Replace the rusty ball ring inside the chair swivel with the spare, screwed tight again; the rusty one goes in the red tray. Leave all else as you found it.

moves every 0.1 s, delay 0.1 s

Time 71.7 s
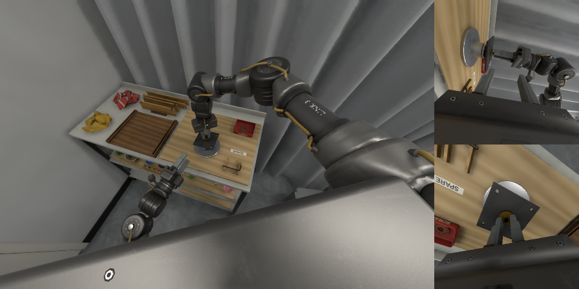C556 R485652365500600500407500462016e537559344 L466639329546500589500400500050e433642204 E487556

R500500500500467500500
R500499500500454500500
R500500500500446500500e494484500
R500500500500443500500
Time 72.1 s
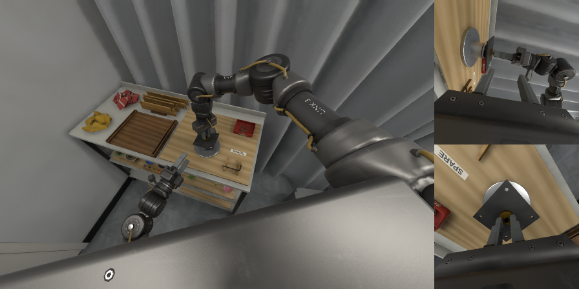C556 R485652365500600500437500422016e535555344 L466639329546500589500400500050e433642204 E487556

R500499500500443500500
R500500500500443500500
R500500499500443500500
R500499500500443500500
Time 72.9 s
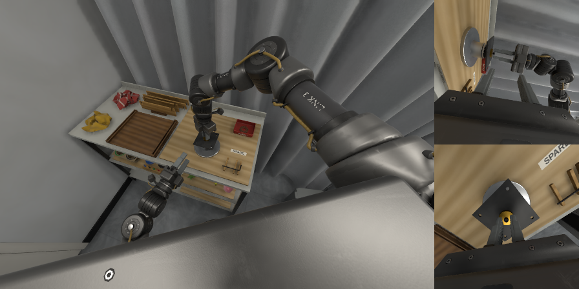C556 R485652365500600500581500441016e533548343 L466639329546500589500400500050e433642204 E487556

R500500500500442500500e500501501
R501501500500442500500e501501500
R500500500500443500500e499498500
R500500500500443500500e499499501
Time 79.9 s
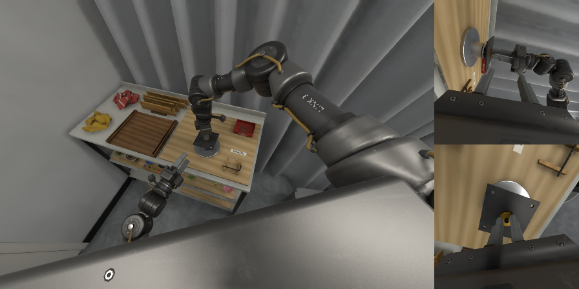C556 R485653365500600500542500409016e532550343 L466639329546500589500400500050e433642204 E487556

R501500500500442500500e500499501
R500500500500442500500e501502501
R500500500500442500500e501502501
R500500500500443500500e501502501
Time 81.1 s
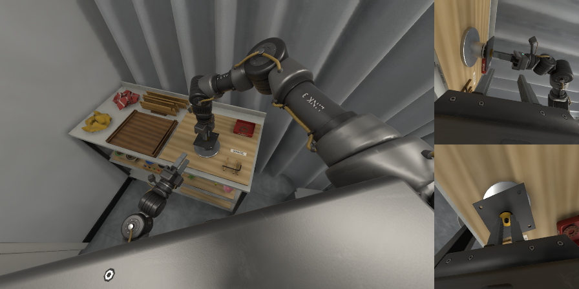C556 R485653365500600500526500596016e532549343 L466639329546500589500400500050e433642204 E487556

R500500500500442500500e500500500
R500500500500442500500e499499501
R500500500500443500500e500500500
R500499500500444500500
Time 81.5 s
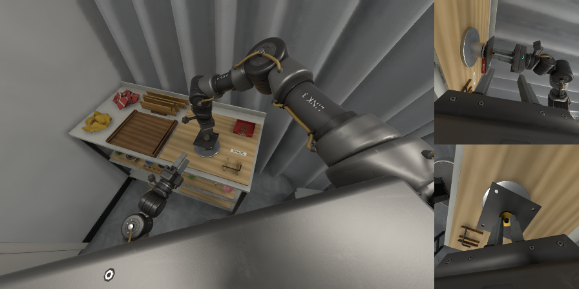C556 R485653365500600500447500585016e532549343 L466639329546500589500400500050e433642204 E487556

R500500499500449500500
R500499500500456500500
R500500500500473500500
R500500500500489500500
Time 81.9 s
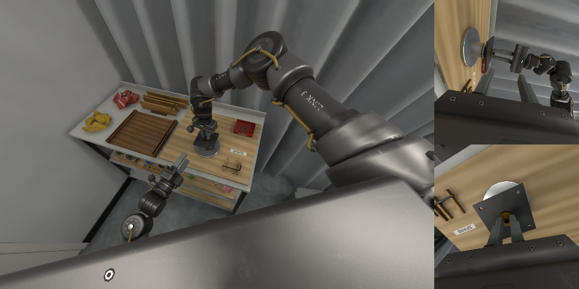C556 R485653365500600500410500543016e531546342 L466639329546500589500400500050e433642204 E487556

hold
R500500500500500500484
hold
hold
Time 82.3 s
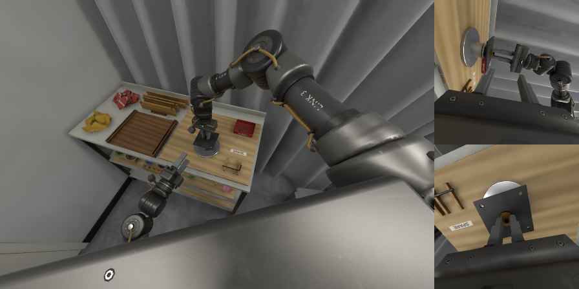C556 R485653365500600500408500539009e530545342 L466639329546500589500400500050e433642204 E487556

hold
hold
hold
R500500500500517500500
R500500500500535500500
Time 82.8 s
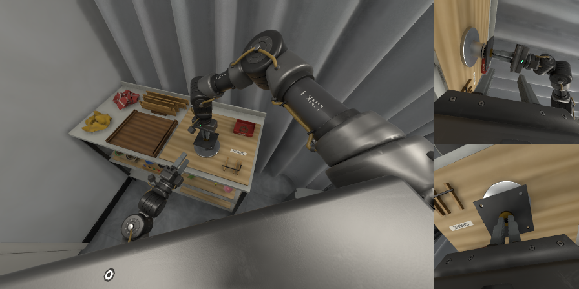C556 R485653365500600500409500541009e530546342 L466639329546500589500400500050e433642204 E487556

R500500500500548500500
R500500500500554500500
R500500500500557500500
R500500500500558500500
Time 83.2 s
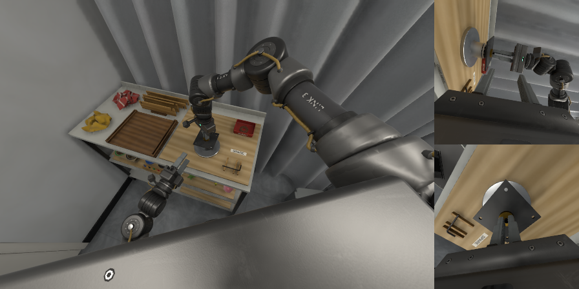C556 R485653365500600500456500590009e533551343 L466639329546500589500400500050e433642204 E487556

R500500500500557500500
R500500500500557500500
R500500500500557500500
R500500500500557500500
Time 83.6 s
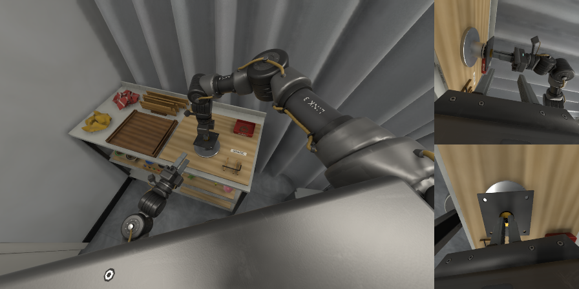C556 R485653365500600500535500594009e536557343 L466639329546500589500400500050e433642204 E487556

R500500500501557500500e503509500
R500500500501557500500e501501500
R500500500500557500500
R500500500500558500500e500500500
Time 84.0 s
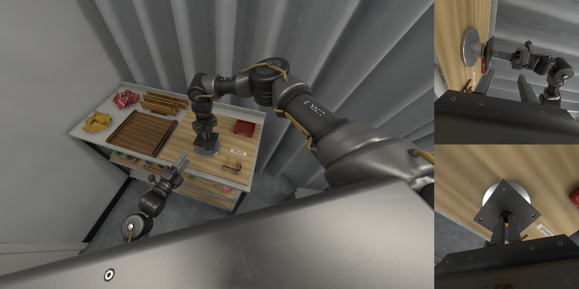C556 R485653365500600500587500548009e536560343 L466639329546500589500400500050e433642204 E487556

R500500500500558500500e500499500
R500500500500557500500e501500500
R500500500500557500500e501499500
R500500500500557500500e501501500
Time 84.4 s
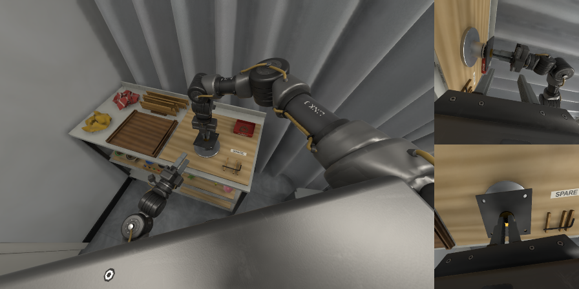C556 R485653365500600500592500460009e537560344 L466639329546500589500400500050e433642205 E487556

R500500500500557500500e500500500
R500500500500558500500e500498500
R500500500500558500500e500498500
R500500500500557500500e501501500
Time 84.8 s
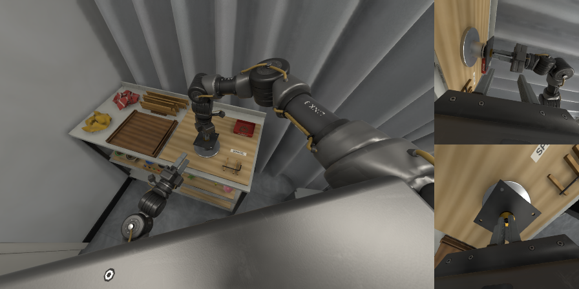C556 R485653365500600500543500410009e537560343 L466639329546500589500400500050e433642204 E487556

R500500500500558500500e500499500
R500500500500557500500
R500500500500558500500e500501500
R500500500500557500500e500500500
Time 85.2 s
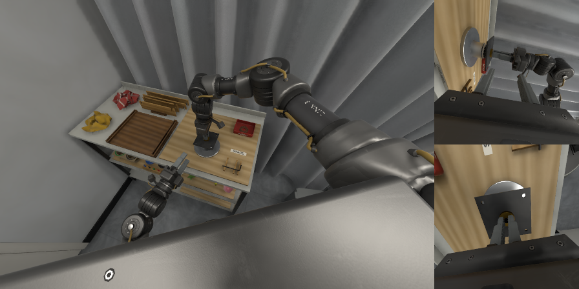C556 R485653365500600500464500407009e537560343 L466639329546500589500400500050e433642204 E487556

R500500500500552500500e500500500
R500500500500544500510
R500500500500526500507
R500500500500511500500
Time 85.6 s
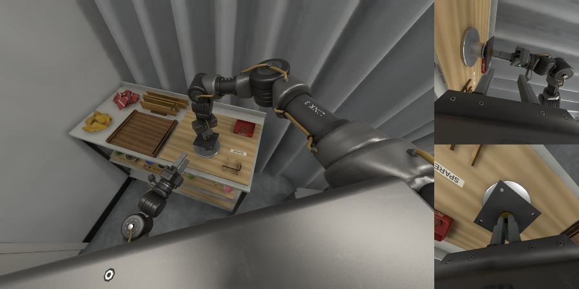C556 R485653365500600500411500454009e537561343 L466639329546500589500400500050e433642204 E487556

hold
R500500500500497500500
R500500500500483500500
R500500500500466500500
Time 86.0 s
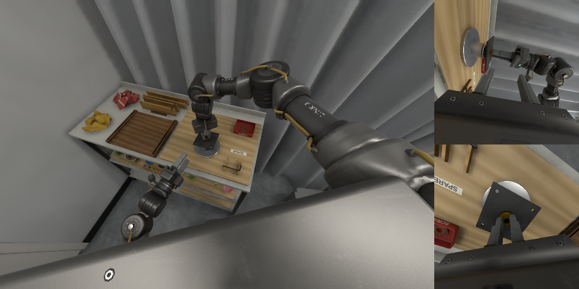C556 R485653365500600500408500462016e537562343 L466639329546500589500400500050e433642204 E487556

R500499500500453500500e495485501
R500499500500446500500
R500499499500443500500
R500500499500443500500
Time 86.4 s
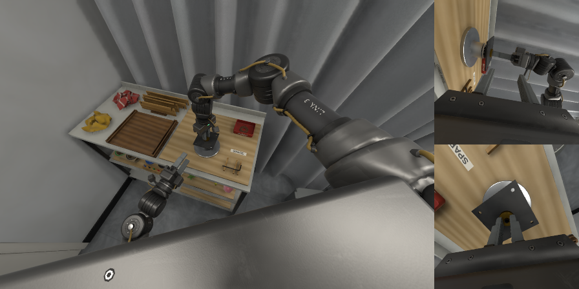C556 R485653365500600500454500411016e535556343 L466639329546500589500400500050e433642204 E487556

R500500500500443500500
R501500500500442500500e493484499
R500500500500443500500
R500500500500443500500e495492500
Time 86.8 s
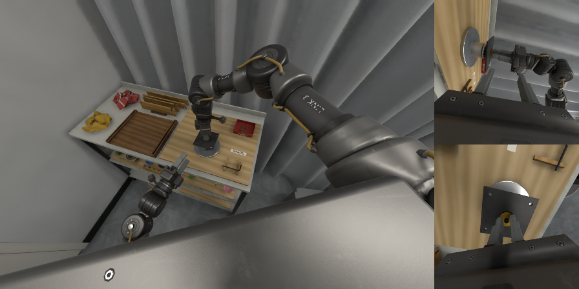C556 R485654365500600500533500406016e533550343 L466640329546500589500400500050e433642204 E487556

R500500500500443500500e499499500
R500500500500442500500e501503501
R500499500500443500500e501501499
R501500500500443500500e500499500
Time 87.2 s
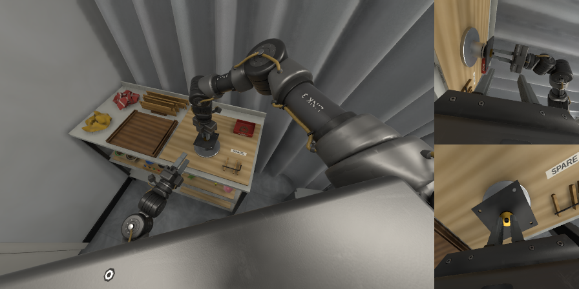C556 R485654365500600500587500450016e532550343 L466639329546500589500400500050e433642204 E487556

R500500500500443500500e499499500
R500500500500443500500e500500499
R500500500500443500500e501502500
R500500500500442500500e500500499
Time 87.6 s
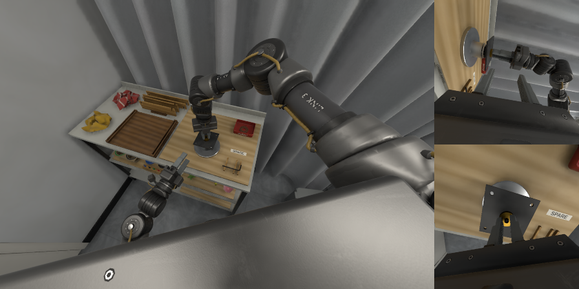C556 R485653365500600500596500528016e532550343 L466639329546500589500400500050e433642204 E487556

R500500500500442500500e499499501
R500500500500442500500e500500500
R500500499500442500500e501501501
R500499500500443500500e500498499
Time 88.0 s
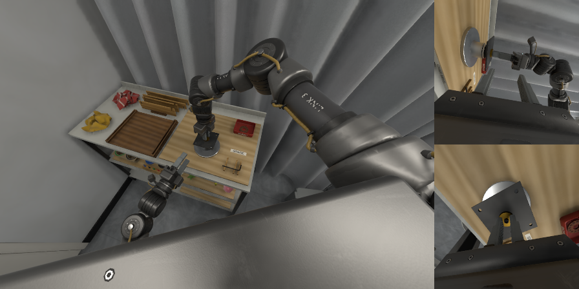C556 R485653365500600500535500594016e532549343 L466639329546500589500400500050e433642204 E487556

R500500500500443500500e499498500
R500500500499443500500e499500499
R500499500499443500500e500501501
R500500500500444500500
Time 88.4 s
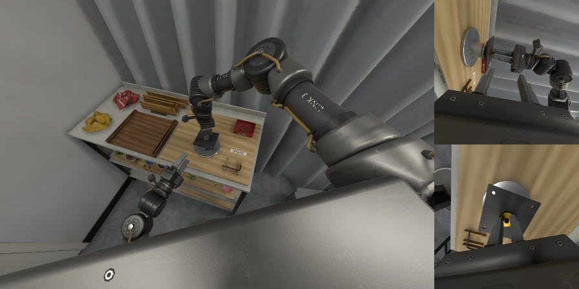C556 R485653365500600500457500590016e532549343 L466639329546500589500400500050e433642204 E487556

R500500500500448500500e496494499
R500499500500456500500
R500500499500473500500
R500500500500489500500
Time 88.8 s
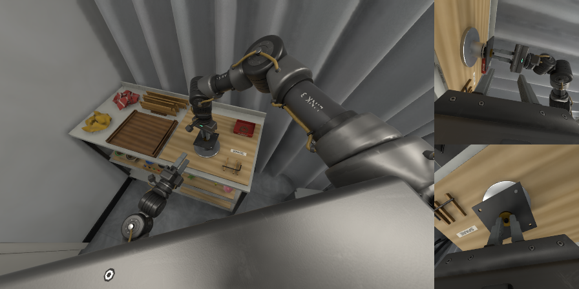C556 R485653365500600500412500548016e531548342 L466639329546500589500400500050e433642204 E487556

hold
R501500501500500500484
hold
hold
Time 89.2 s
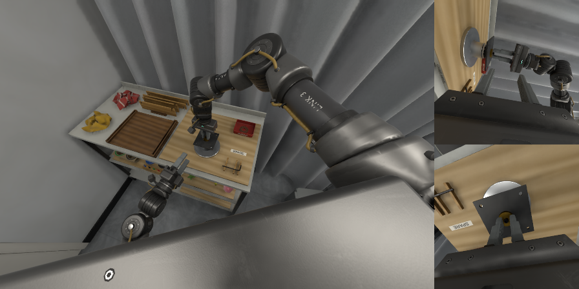C556 R485654365500600500408500539016e530547342 L466639329546500589500400500050e433642204 E487556

hold
hold
hold
R500500499500517500500
R500500499500535500500
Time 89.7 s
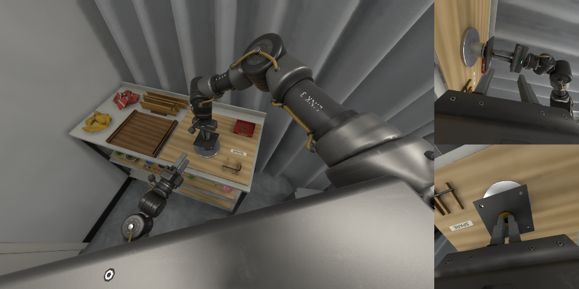C556 R485654365500600500409500541009e531548342 L466639329546500589500400500050e433642204 E487556

R500500499500548500500
R500500499500554501500
R500500500500557501500
R500500500500557500500
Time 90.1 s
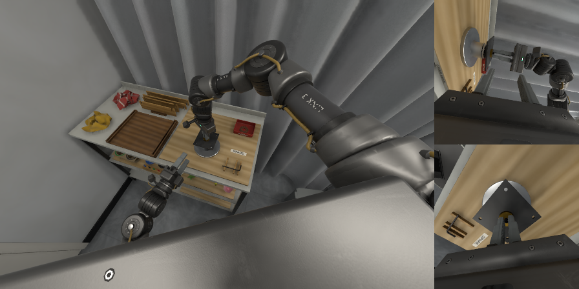C556 R485654365500600500456500590009e534553343 L466639329546500589500400500050e433642204 E487556

R500500500500557500500
R499500500500557500500
R499500500500558500500
R500500500500557500500
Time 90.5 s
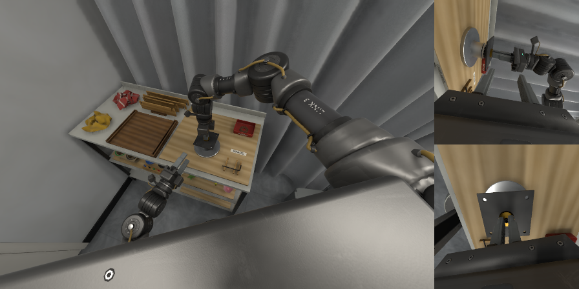C556 R485654365500600500525500597009e536557343 L466639329546500589500400500050e433642204 E487556

R500500500500557500500e502505500
R500500500500557500500e501500500
R500500500501557500500e499499501
R500500500501557500500e499499501
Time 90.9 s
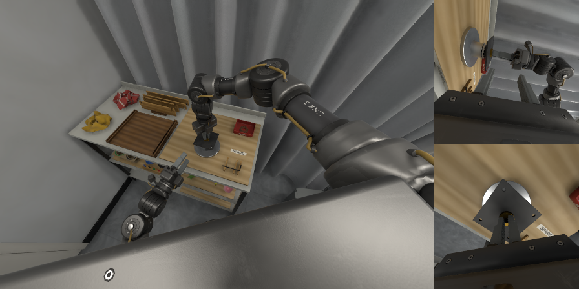C556 R485654365500600500592500539009e537560344 L466639329546500589500400500050e433642205 E487556

R500500500500558500500e500499500
R500500500500557500500e499499500
R500500500500558500500e500500500
R500500500500558500500e500501500
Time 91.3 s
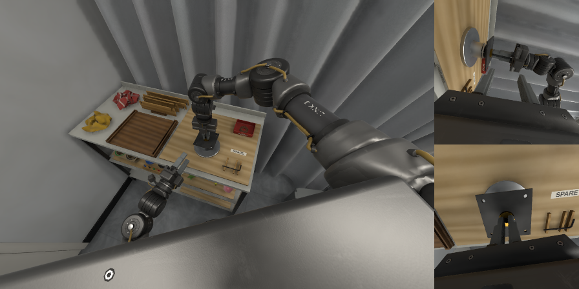C556 R485654365500600500592500460009e537560343 L466639329546500589500400500050e433642205 E487556

R500500500500557500500e500501500
R500500500500558500500e500501500
R500500500500557500500e500499500
R500500500500557500500
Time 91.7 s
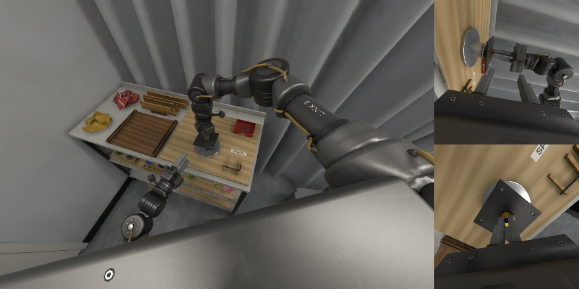C556 R485653365500600500543500410009e537560343 L466639329546500589500400500050e433642204 E487556

R501500500500557500500e501499500
R501500500500558500500e500496500
R501500500500558500500
R500500500500557500500e500501500 L501500500499501501463
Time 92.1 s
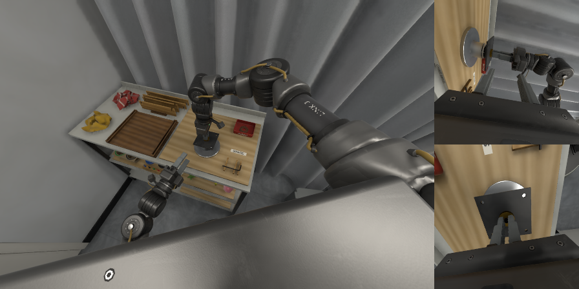C556 R485654365500600500455500411009e537561343 L466639329546500589500400500050e433642204 E487556

R500500500500552500500 L507500500496503504500
R500500500500543500510 L513501500493506509500
R500500499500526500507 L518502500491510513500
R500500499500508500500 L521503499489512515500
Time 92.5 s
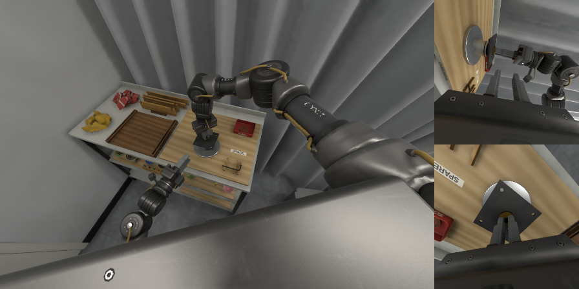C556 R485654365500600500411500454009e537562343 L469639329550507586506400505019e431642206 E487556

R500500499500485500500e500494500 L523503498488513516500
R500500500500467500500 L523502498487514516500
R500499500500453500500 L523502498488516516500
R500500500499446500500 L522503498489517515500
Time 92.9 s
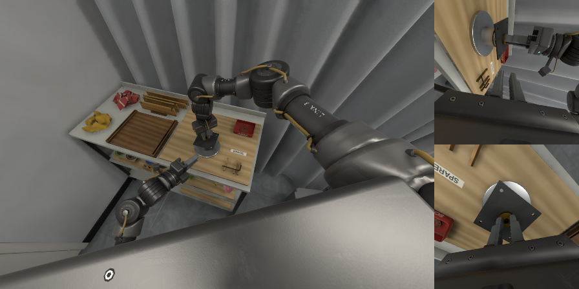C556 R485654365500600501418500443016e537561344 L478641328560533573530406518013e421643221 E487556

R500500500499443500500e495485500 L522503498490518516500
R500500501500443500500 L522503497493519518500
R500500500500442500500 L523503497496520520500e480470580
R501499500500443500500 L522504497500522521500e479460580
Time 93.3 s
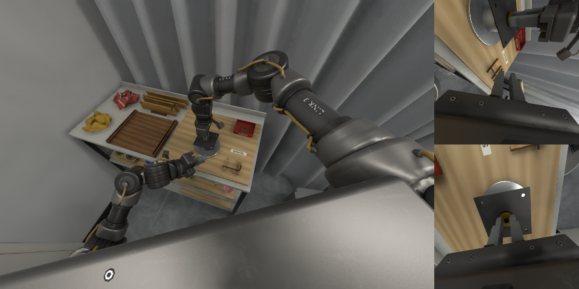C556 R485654365500600500483500401016e535555343 L487642327565555552555419518013e411638249 E487556

R501499500500443500500 L520505497505523523500e482455575
R500500500500443500500 L518507498510524524500e490454565
R500500500500443500500e498495499 L517507498515525523500e497458552
R500500499500443500500e502502501 L515506499519526523500e506470538
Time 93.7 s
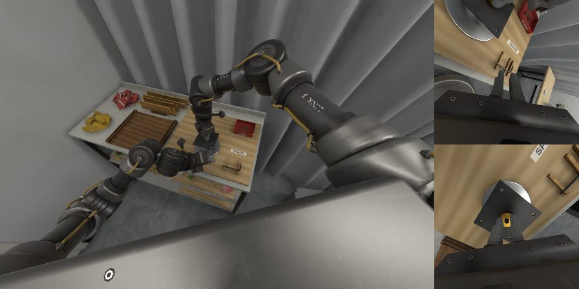C556 R485654365500600500568500426016e532549342 L496644327556574538582444487013e405617283 E487556

R501500500500443500500e503503501 L513506499520526523500e515481527
R500499500500442500500e501500500 L514506499520527523500e517477529
R500500500500442500500e501500500 L514506499519527523500e519474530
R500500499500443500500e501500500 L513506499517527523500e522470532
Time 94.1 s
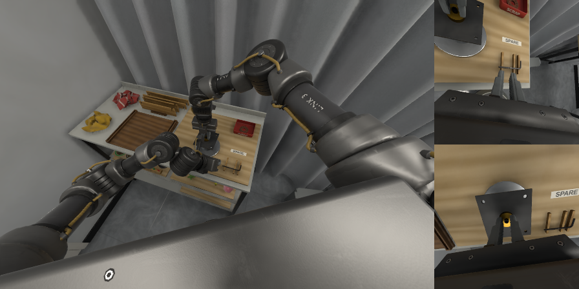C556 R485654365500600500600500498016e532550343 L501647327545579541581482445013e411607295 E487556

R500500500500442500500e500499500 L513506499516528524500e527466532
R500500500500443500500e500499500 L513506499515528524500e530459533
R500500500500443500500e500500500 L513506499514528524500e535457530
R500500499500442500500e501501500 L513506499513529525500e540457527
